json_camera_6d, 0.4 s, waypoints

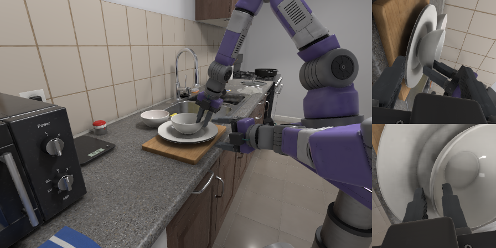R 69 -8 829, -26 83 49, -84 -45 32, 24. L 108 29 643, -64 -4 77, -17 -97 -19, 75. Camera 1310, -1 -93 -37
{"right": {"position": [0.069, -0.008, 0.829], "rotation": [-0.485, 0.329, -0.810, -0.836, -0.445, 0.319], "gripper": 0.024}, "left": {"position": [0.108, 0.029, 0.643], "rotation": [-0.751, 0.252, -0.610, -0.170, -0.967, -0.191], "gripper": 0.075}}

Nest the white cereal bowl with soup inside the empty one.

{"right": {"position": [0.071, -0.015, 0.826], "rotation": [-0.491, 0.322, -0.809, -0.833, -0.446, 0.328], "gripper": 0.024}, "left": {"position": [0.108, 0.028, 0.642], "rotation": [-0.753, 0.254, -0.608, -0.172, -0.967, -0.190], "gripper": 0.075}}
